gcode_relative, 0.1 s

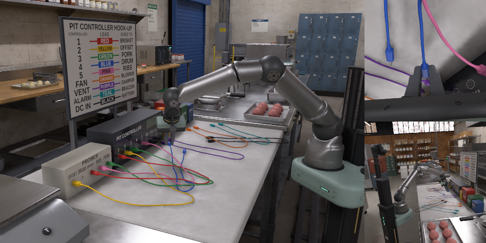R 628 -257 48, -9 -41 -91, 98 -21 0, 12. Camera 1083 930 478, -38 -89 -26, -92 39 1

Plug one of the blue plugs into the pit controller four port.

G91 G1 X2.3 Y-2.6 Z6.2 A0.0 B0.0 C3.9 S0.0
